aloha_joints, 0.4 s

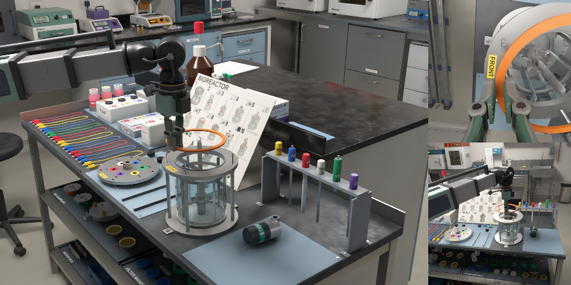R joints 35 97 100 100 0 -98 46, 588 -371 1027, -1 0 -100, 99 16 -1, 9. Torso joints 681. Base. Camera -18 -1361 1501, 55 75 -38, 80 -60 -2
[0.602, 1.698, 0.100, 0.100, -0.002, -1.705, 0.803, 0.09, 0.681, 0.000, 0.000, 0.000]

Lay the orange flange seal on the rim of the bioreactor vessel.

[0.613, 1.677, 0.104, 0.104, -0.004, -1.680, 0.791, 0.00, 0.681, 0.000, 0.000, 0.000]
